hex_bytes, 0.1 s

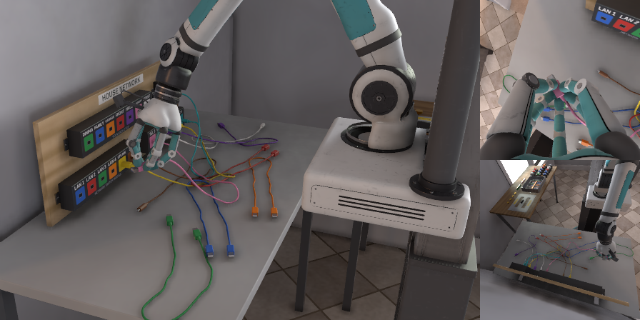R -201 524 1121, -30 92 -26, 69 40 60, 16, tips 0 -20 145, 12 -5 146, 9 10 144, -9 11 144, -13 -5 146. Base. Camera 707, 1 41 91, 100 -3 0

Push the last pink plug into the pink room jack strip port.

90C8CD79183188491DDEC800800800800800800800800800800800800800800800800800800
